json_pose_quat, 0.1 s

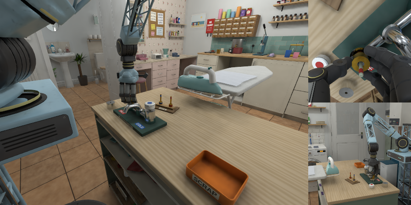R 513 202 79, 0 0 -100, -73 -69 0, 34, tips 0 -27 176, 30 17 176, 0 30 179, -30 17 176. Camera 129 -455 386, 59 70 -40, 76 -65 -1
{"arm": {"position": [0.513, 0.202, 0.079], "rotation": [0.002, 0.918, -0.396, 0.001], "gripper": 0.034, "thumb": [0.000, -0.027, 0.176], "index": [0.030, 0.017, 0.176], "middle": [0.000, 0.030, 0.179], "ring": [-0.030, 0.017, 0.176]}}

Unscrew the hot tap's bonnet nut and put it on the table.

{"arm": {"position": [0.512, 0.201, 0.080], "rotation": [-0.003, 0.922, -0.388, 0.001], "gripper": 0.019, "thumb": [0.000, -0.018, 0.174], "index": [0.030, 0.018, 0.176], "middle": [0.000, 0.020, 0.177]}}
